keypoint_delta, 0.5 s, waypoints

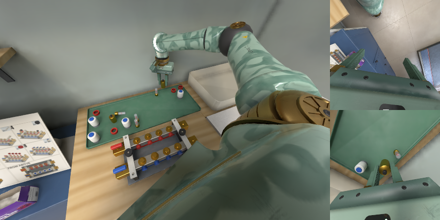R -11 402 548, 2 100 -1, -96 3 27, 29. L -446 288 -273, -1 100 0, -31 0 -95, 110. Base. Head -42 50. Camera 1411, 0 77 64, 100 0 0

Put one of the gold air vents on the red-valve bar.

R500500500496500502505500499 L500500500 B490547500
